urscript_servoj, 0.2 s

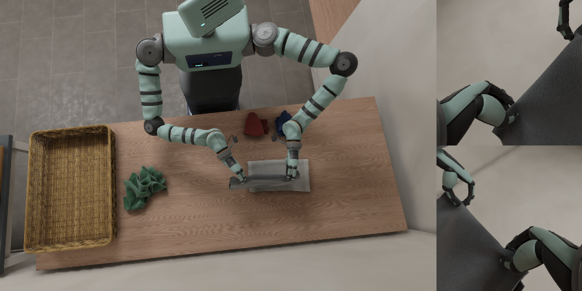R joints 64 21 -53 96 6 -61 82, 611 88 184, 65 31 -69, 63 30 72, 4, tips 14 34 103, 17 49 105, 4 50 104. L joints 98 81 -114 114 -12 -56 149, 618 283 181, 71 -10 -69, -69 9 -72, 4, tips 15 -34 102, 19 -51 105, 4 -51 105. Torso joints 214. Base. Camera 659 -4 1186, -20 1 -98, 10 99 -1
servoj([1.1222, 0.3745, -0.9234, 1.6681, 0.1021, -1.0699, 1.4286]) # right
rq_move(244) # right
set_thumb([0.014, 0.034, 0.103]) # right
set_index([0.017, 0.049, 0.105]) # right
set_middle([0.004, 0.050, 0.104]) # right
servoj([1.7061, 1.4086, -1.9885, 1.9810, -0.2036, -0.9725, 2.5970]) # left
rq_move(242) # left
set_thumb([0.015, -0.034, 0.102]) # left
set_index([0.019, -0.051, 0.105]) # left
set_middle([0.004, -0.051, 0.105]) # left
set_torso([0.214])
set_base([0.000, 0.000, 0.0000])

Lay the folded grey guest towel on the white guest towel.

servoj([1.1568, 0.3097, -0.9426, 1.5918, 0.0741, -1.0376, 1.4336]) # right
rq_move(255) # right
set_thumb([0.015, 0.043, 0.099]) # right
set_index([0.017, 0.039, 0.101]) # right
set_middle([0.004, 0.047, 0.103]) # right
servoj([1.7089, 1.4518, -2.0166, 1.9477, -0.2756, -0.9187, 2.6410]) # left
rq_move(255) # left
set_thumb([0.015, -0.042, 0.099]) # left
set_index([0.017, -0.040, 0.101]) # left
set_middle([0.004, -0.047, 0.103]) # left
set_base([0.000, 0.000, -0.0003])
